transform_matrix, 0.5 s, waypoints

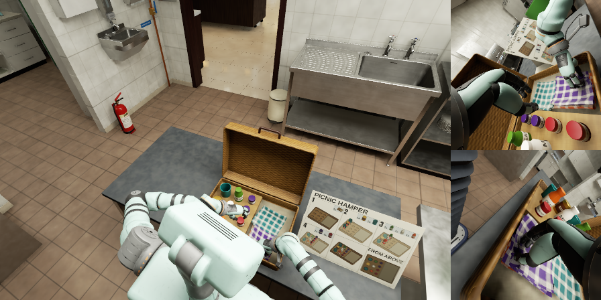R 364 -38 828, 0 0 -100, 12 99 0, 22, tips 12 22 104, 18 56 105, 3 57 105. L 388 90 1002, 22 -10 -97, -62 76 -22, 22, tips 13 -22 105, 18 -57 105, 3 -57 105. Base. Camera -100 -138 1944, 62 36 -70, 46 -89 -5
right matrix: -0.993 0.121 -0.003 0.364 0.121 0.993 -0.002 -0.038 0.003 -0.003 -1.000 0.828; gripper: 0.022; thumb: 0.012 0.022 0.104; index: 0.018 0.056 0.105; middle: 0.003 0.057 0.105
left matrix: -0.758 -0.615 0.218 0.388 -0.645 0.757 -0.105 0.090 -0.101 -0.220 -0.970 1.002; gripper: 0.022; thumb: 0.013 -0.022 0.105; index: 0.018 -0.057 0.105; middle: 0.003 -0.057 0.105
base: 0.000 0.000 0.000

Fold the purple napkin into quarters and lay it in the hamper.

right matrix: -0.993 0.121 -0.003 0.364 0.121 0.993 -0.002 -0.039 0.003 -0.002 -1.000 0.853; gripper: 0.023; index: 0.018 0.057 0.105; middle: 0.004 0.057 0.105
left middle: 0.003 -0.057 0.106
